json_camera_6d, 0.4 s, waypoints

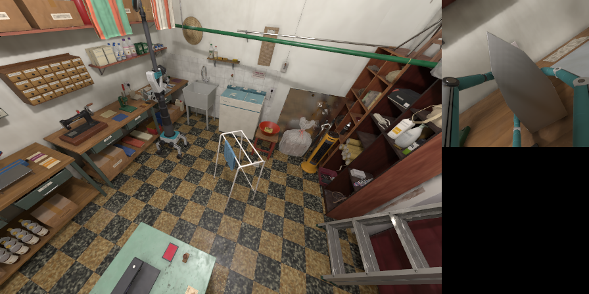R -1315 -894 2519, -86 -38 35, 21 37 91, 106, tips 0 -46 199, 54 32 200, -58 39 202. Base. Camera 2116, 5 -71 -70
{"arm": {"position": [-1.315, -0.894, 2.519], "rotation": [0.471, -0.849, 0.241, 0.206, 0.371, 0.906], "gripper": 0.106, "thumb": [0.000, -0.046, 0.199], "index": [0.054, 0.032, 0.200], "middle": [-0.058, 0.039, 0.202]}, "base": [0.000, 0.000, 0.000]}

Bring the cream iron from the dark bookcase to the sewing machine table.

{"arm": {"position": [-1.315, -0.893, 2.520], "rotation": [0.467, -0.851, 0.239, 0.211, 0.370, 0.905], "gripper": 0.130, "thumb": [0.000, -0.064, 0.199], "index": [0.063, 0.037, 0.200], "middle": [-0.072, 0.045, 0.201]}, "base": [0.000, 0.000, 0.000]}
